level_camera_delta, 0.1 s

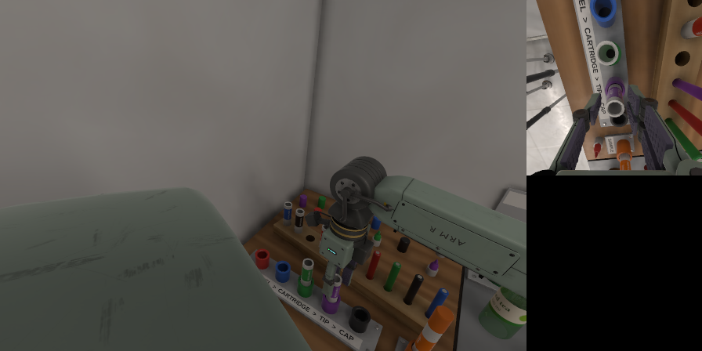R 150 464 336, -1 100 -1, 71 1 70, 38. Base. Camera 1364, 0 52 85, 100 0 0

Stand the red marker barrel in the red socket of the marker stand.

R500497500500500500500 B500500500
